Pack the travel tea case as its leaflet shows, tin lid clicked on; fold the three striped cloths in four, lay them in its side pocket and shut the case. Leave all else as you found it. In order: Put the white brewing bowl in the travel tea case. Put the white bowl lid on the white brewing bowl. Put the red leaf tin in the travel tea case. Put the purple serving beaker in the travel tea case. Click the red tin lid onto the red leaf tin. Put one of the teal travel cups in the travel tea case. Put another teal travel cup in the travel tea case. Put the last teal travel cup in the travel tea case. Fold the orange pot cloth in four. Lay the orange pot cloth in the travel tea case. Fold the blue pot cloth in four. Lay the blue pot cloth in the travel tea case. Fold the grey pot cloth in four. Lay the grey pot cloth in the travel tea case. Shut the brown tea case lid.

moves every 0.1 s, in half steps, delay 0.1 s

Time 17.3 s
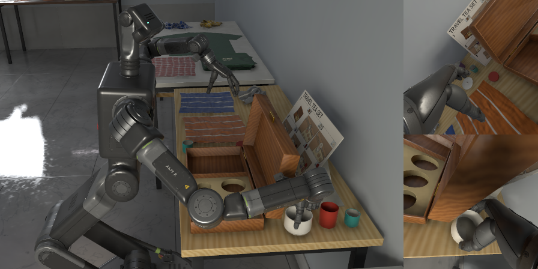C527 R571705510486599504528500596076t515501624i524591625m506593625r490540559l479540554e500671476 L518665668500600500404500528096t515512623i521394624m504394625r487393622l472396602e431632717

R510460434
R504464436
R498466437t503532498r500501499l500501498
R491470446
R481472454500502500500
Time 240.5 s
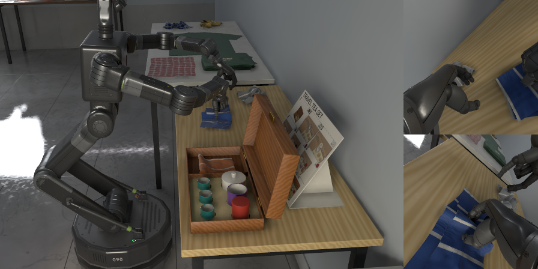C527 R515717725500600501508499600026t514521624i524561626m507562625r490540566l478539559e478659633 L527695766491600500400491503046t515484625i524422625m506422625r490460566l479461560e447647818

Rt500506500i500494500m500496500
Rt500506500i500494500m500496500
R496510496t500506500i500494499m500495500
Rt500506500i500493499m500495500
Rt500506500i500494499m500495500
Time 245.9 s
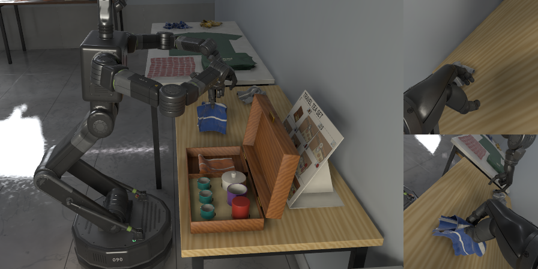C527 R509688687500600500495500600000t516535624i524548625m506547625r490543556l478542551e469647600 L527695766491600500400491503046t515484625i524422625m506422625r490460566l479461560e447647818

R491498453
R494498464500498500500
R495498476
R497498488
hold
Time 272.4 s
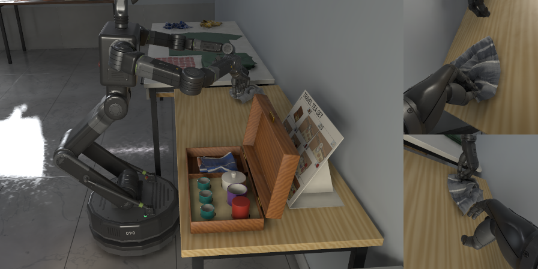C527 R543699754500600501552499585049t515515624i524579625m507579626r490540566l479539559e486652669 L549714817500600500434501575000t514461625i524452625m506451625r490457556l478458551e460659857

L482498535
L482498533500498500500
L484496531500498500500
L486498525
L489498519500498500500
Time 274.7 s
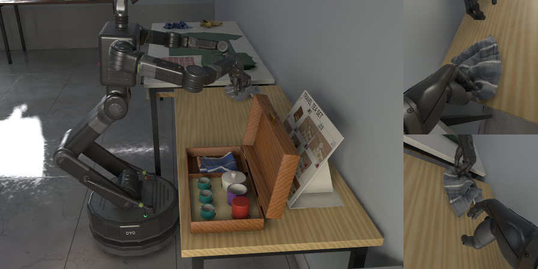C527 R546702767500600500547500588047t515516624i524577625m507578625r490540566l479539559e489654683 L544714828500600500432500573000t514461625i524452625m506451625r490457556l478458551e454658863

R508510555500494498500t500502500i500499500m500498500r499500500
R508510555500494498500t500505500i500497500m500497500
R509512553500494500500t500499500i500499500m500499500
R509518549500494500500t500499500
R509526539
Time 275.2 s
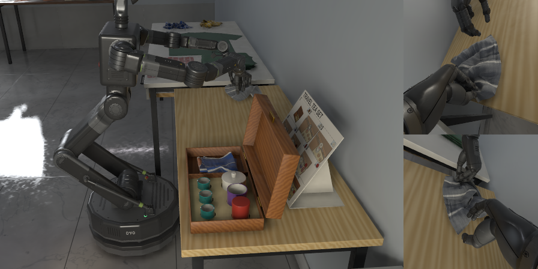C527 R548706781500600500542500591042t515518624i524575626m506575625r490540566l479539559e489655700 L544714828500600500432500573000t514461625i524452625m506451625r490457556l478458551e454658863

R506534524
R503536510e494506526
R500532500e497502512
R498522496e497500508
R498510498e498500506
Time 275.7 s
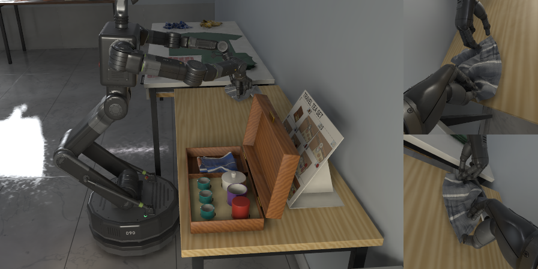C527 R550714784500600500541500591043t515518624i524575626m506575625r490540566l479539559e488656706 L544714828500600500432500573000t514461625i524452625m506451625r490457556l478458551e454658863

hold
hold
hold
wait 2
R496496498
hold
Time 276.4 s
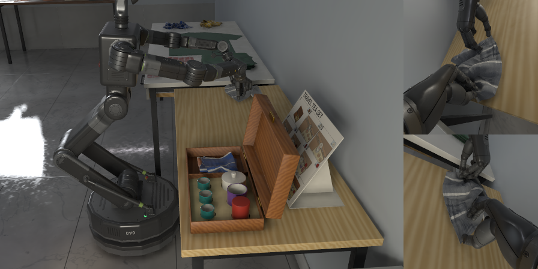C527 R550715784500600500541500591043t515518624i524575626m506575625r490540566l479539559e488656706 L544714828500600500432501573000t514461625i524452625m506451625r490457556l478458551e454658863

hold
R498496498
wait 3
R496498498
R496502498
R498506498
R498508498
R498506498
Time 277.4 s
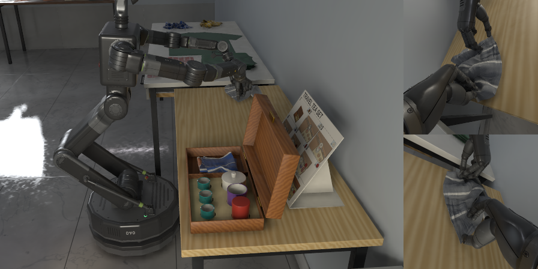C527 R550716784500600500541500591043t515518624i524575626m506575625r490540566l479539559e488657706 L544714828500600500432501573000t514461625i524452625m506451625r490457556l478458551e454658863

R496506498
R496506498
R496508498
Rt500501500i500501500m500501500
R496508498500498500500
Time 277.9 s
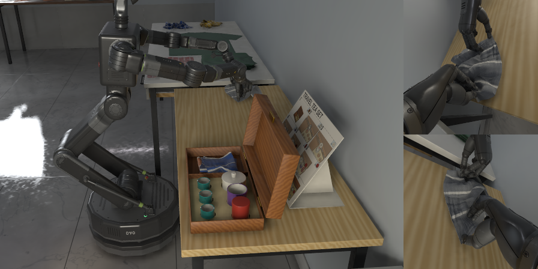C527 R550717784500600500541500591043t515517624i524575625m506575625r490540566l479539559e487657707 L544714828500600500432501573000t514461625i524452625m506451625r490457556l478458551e454658863

hold
hold
R498508496m500501500
Rt501502500
hold
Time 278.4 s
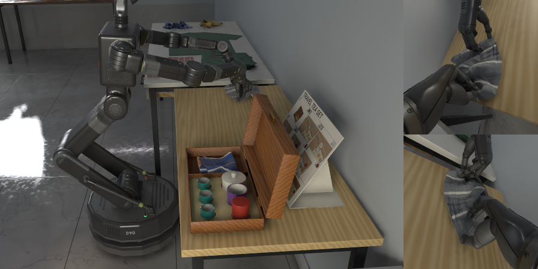C527 R550717784500600500541500591044t515517624i524575625m506576625r490540566l479539559e487657707 L544714828500600500432501573000t514461625i524452625m506451625r490457556l478458551e454658863

Rt501502501
hold
R496508496498500502500t501503501i500502500
Rt501503500i500501500
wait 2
Rt501506499i500497500m500498500
R498508498t500506499i500495500m500495500
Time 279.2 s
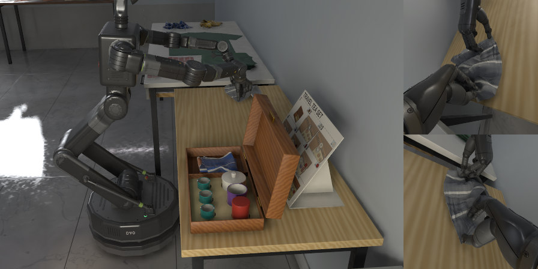C527 R550717784499600499541501591043t515518625i524576625m506576625r490540566l479539559e487657708 L544714828500600500432501573000t514461625i524452625m506451625r490457556l478458551e454658863

hold
Rt500504500i500495500m500496500
Ri500495500m500496500
Rt500503500i500495500m500496500
R496508494t500504500i500495500m500496500
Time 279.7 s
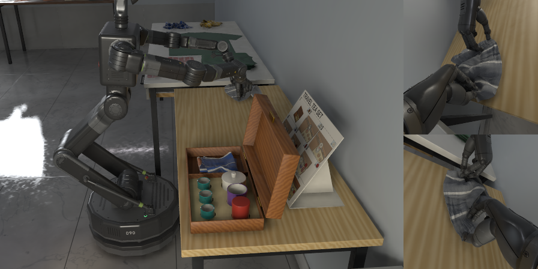C527 R550717785500600500541500591032t515523624i524570625m506570625r490540566l479539559e487657708 L544714828500600500432501573000t514461625i524452625m506451625r490457556l478458551e454658863

Rt500504500i500495500m500496500
Rt500504500i500495500m500496500
Rt500504500i500495500m500496500
Rt500505500i500495500m500496500
Rt500505500i500494500m500495500
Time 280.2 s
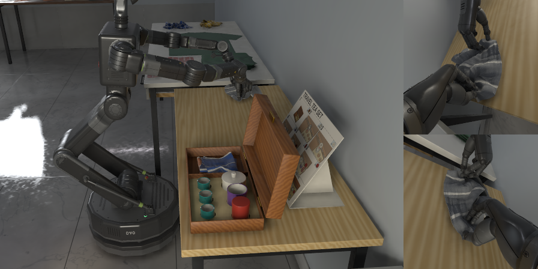C527 R550717785499600500541501591022t515527624i524564626m506564625r490540566l479539559e487657708 L544714828500600500432501573000t514461625i524452625m506451625r490457556l478458551e454658863

Rt500505500i500494500m500495500
Rt500505500i500494500m500495500
Rt500506500i500494500m500495500
Rt500506500i500494500m500495500
Rt500506499i500493499m500495500
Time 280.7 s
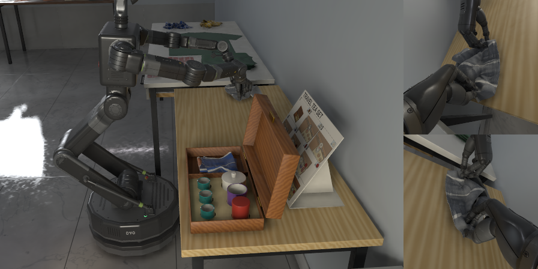C527 R550717785499600500541501591009t515532625i524556626m506556625r490540566l479539559e487657708 L544714828500600500432501573000t514461625i524452625m506451625r490457556l478458551e454658863

Rt500507499i500493499m500495500
R496508496t500506500i499493499m500495500
Rm500495500
Rt501502499i499498499m500499499
Rt503519493i497491496m499490495r500500499l500500499
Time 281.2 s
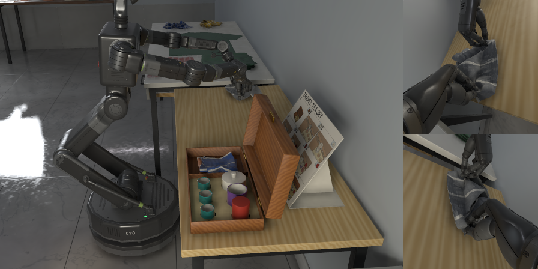C527 R550716785500600500541501591000t514537625i524549625m507551626r490540566l479539559e487657708 L544714828500600500432501573000t514461625i524452625m506451625r490457556l478458551e454658863

Rt505534484i494484492m498483490r501500497l500500497
Rt507544476i493480489m497479487
Rr500500497
Ri492482490r500500497l501501498
Ri493481490l501501498
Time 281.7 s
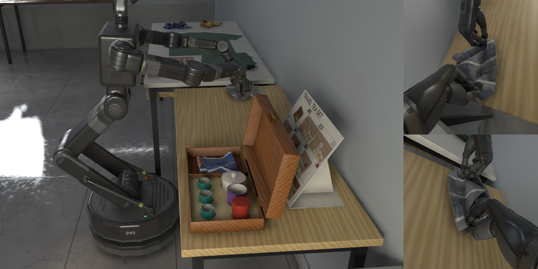C527 R550717785499600499541501591000t513538625i524547625m506550626r490540561l479540555e487657708 L544714828500600500432501573000t514461625i524452625m506451625r490457556l478458551e454658863

Rr500500497l501501498
R496510496r500500497l500500498
Rm497478487l500500498
R498508496r500501498l500500498
Rl500501498
Rr500501499
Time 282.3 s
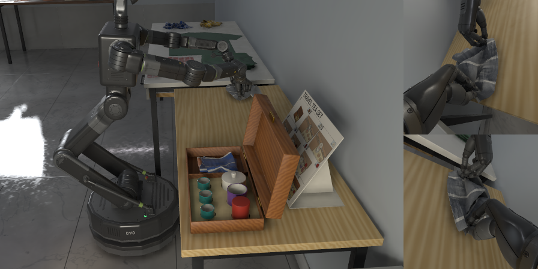C527 R550717785500600499541501591000t513538625i524547625m507550626r491541558l479541552e487657708 L544714828500600500432501573000t514461625i524452625m506451625r490457556l478458551e454658863

Rr499501499
hold
Rr499501499
Rr500501499
hold
R496502494500502500500r500501499 L498494498
R492492493500504500500 L498486498502498500500
R488474493500506500500 L498474496502496500500
R485454491500508500500 L497462492500494500500
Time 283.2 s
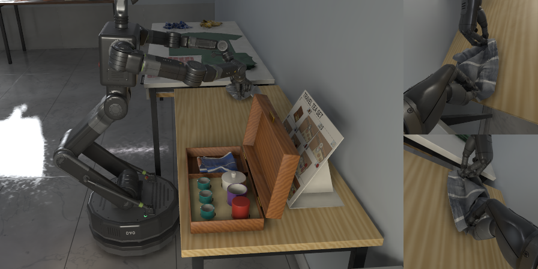C527 R549715784499600499543501590000t513538625i524547625m507550626r490543556l478541551e488656705 L545712828500600500431500572000t514461625i524452625m506451625r490457556l478458551e454657864

R483440489502510498500r500501500 L493456489500494500500
R481438487502510498500 L489452489
R481442485500510500500t507543475 L487450485500496500500
R481444483500510500500e508466468 L485448485500496500500
R481444479500510500500e506464464 L483446481500496502500
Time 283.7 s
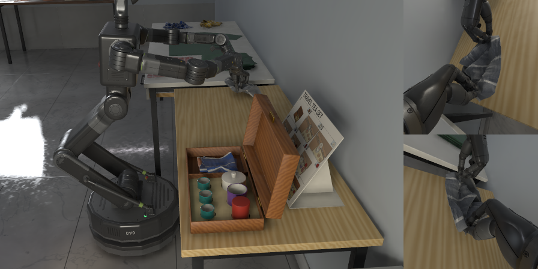C527 R545701781500600500550500586000t513538625i524547625m507550626r490543556l478541551e490649695 L542701825500600500428500569000t514461625i524452625m506451625r490457556l478458551e452653867

R480444475500510500500 L481444477500496502500
R480444473500508502500 L480444473500496500500
R478444472500508502500 L478444470500496500500
R478444470500510500500 L476444468500496500500
R476446468500510500500 L476446468500496500500
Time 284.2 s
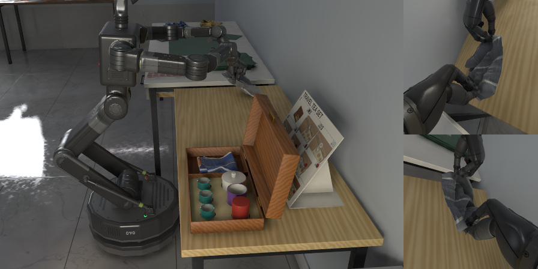C527 R540688775500600500557500582000t514538625i524547625m507550626r490543556l478541551e491642685 L538687819500600500425500567000t514461625i524452625m506451625r490457556l478458551e451648869

R476448466500510500500 L476448468500496500500
R476450466500508500500 L476450466e502476502
R476452464500508500500 L476452466500496500500
R476452464500508500500 L476452464
R476454462500506502500e492472463 L476454462500496500500
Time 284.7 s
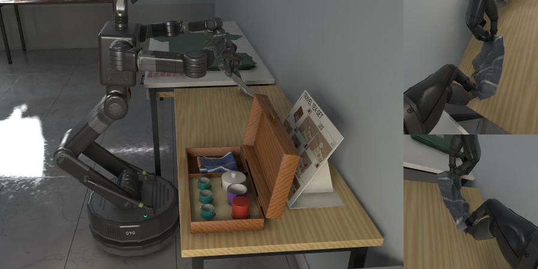C527 R534676767501600500564500577000t514538625i524547625m507550626r490543556l478541551e490635675 L532675811500600500423500564000t514461625i524452625m506451625r490457556l478458551e451642870

R477454460500506502500 L477454458
R477454458500506500500 L477454458500496502500
R477454458500506500500 L477454456
R475458456500506500500 L475456454500496500500
R475460454500508500500 L475460454
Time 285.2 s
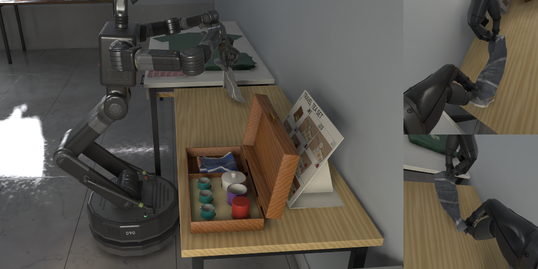C527 R529665757500600500567500574000t514538625i524547625m507550626r490543556l478541551e487629665 L527665801500600500421500562000t514461625i524452625m506451625r490457556l478458551e454638868

R473462452500508500500 L473460454502496500500
R473464452500506502500 L473464452
R473468452500506502500 L473468452500498500500
R471472452500506500500 L471474452500498500500e515480487
R471476452500504500500 L471476452500496500500
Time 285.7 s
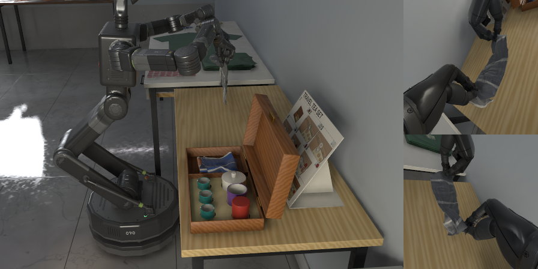C527 R523657745500600500572500570000t514538625i524547625m507550626r490543556l478541551e482626655 L520656790500600501420499560000t514461625i524452625m506451625r490457556l478458551e458634865

R469480452 L469480450500498500500
R469484452e473488460 L469484454
R471488456e472490462 L469488456
R474492464 L474490464
R480494475 L480494473
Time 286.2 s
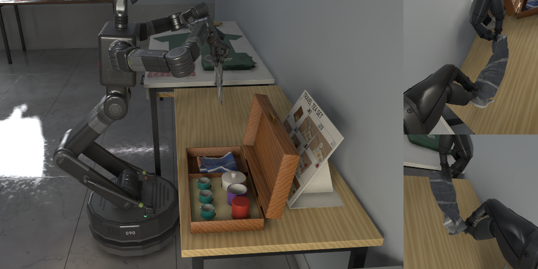C527 R516653734500600500572500569000t514538625i524547625m507550626r490543556l478541551e475625644 L513653779500600500419500559000t514461625i524452625m506451625r490457556l478458551e463631860

R487496485 L487496485
R494496494
hold
L498498500
hold
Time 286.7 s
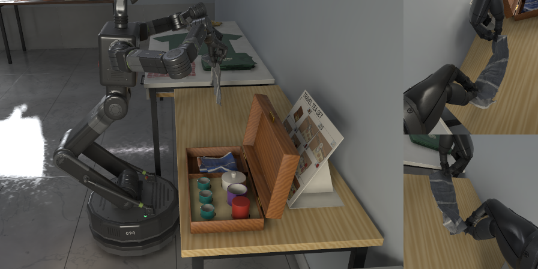C527 R514653732500600500572500569000t514538625i524547625m507550626r490543556l478541551e473625642 L512653777500600500419499559000t514461625i524452625m506451625r490457556l478458551e463630859

hold
hold
hold
hold
hold
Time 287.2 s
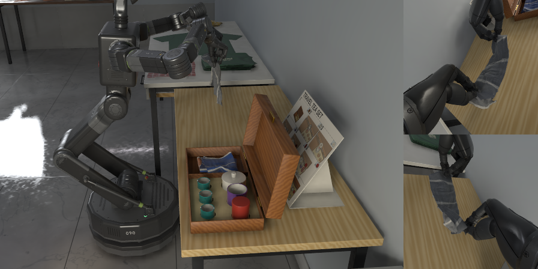C527 R514653732500600500572500569000t514538625i524547625m507550626r490543556l478541551e473625642 L512653776500600500419499559000t514461625i524452625m506451625r490457556l478458551e463630859

R498498502 L498500502
hold
hold
hold
hold
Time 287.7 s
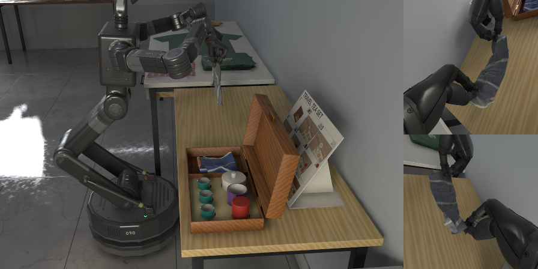C527 R514653732500600500572500569000t514538625i524547625m507550626r490543556l478541551e474625643 L512653777500600500419499559000t514461625i524452625m506451625r490457556l478458551e463631859

hold
hold
hold
hold
hold
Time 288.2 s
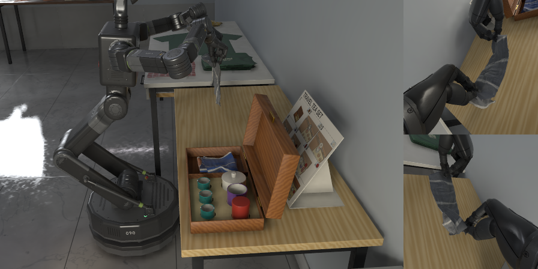C527 R514653732500600500572500569000t514538625i524547625m507550626r490543556l478541551e474625643 L512653777500600500419499559000t514461625i524452625m506451625r490457556l478458551e463631859

hold
hold
hold
hold
hold
